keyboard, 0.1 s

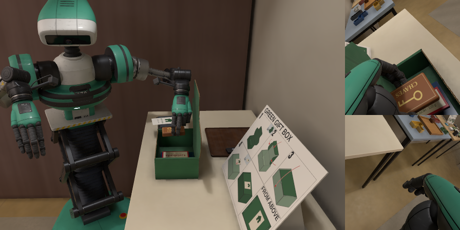R -422 412 749, -1 100 -1, 51 0 -86, 96, tips 15 -12 123, 21 106 124, 4 106 125, -13 107 122, -28 104 102. L 5 482 982, -9 100 -1, -1 1 100, 49, tips 15 -9 124, 23 -74 125, 7 -73 125, -10 -42 56, -22 -42 51. Base. Camera 626, -1 39 92, 100 1 0

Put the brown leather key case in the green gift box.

L> d3 f20 x14
